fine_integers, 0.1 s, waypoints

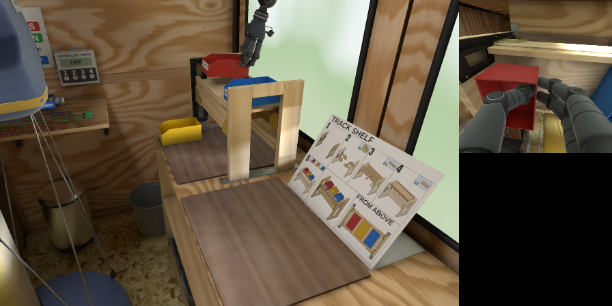R 944 78 357, -27 16 -95, -19 -97 -11, 0, tips 0 -8 175, 15 11 177, -15 11 177. Base. Camera 172 -1077 661, 45 75 -48, 86 -51 0
94363,7815,35675,-29578,2653,4261,0,0,-834,17550,1517,1070,17666,-1517,1071,17707,0,0,0

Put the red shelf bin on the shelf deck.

94339,7914,34862,-30151,2869,3372,74,0,2015,15775,1517,-1042,16728,-1517,-1147,16597,-1,-3,-1
